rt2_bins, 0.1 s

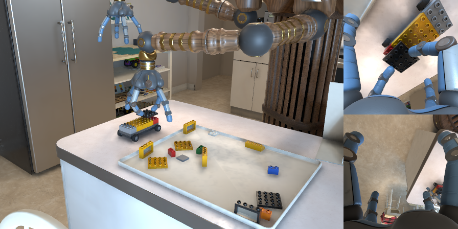R 752 -352 1233, 0 0 -100, 0 100 0, 195, tips 0 -110 179, 109 0 179, 0 109 179, -109 0 179. L 765 120 990, 3 3 -100, 87 50 4, 52, tips 0 36 167, 116 0 177, 0 -36 167, -116 0 176. Base. Camera 1128 1309 1439, -35 -87 -35, -93 37 1

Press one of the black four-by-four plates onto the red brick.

0 128 128 128 128 128 128 0 128 128 128 128 128 128 128 128 128 128 128 128 128 128 128 129 128 127 207 128 128 128 128 128 128 128 128 128 128 128 128 128 128 128
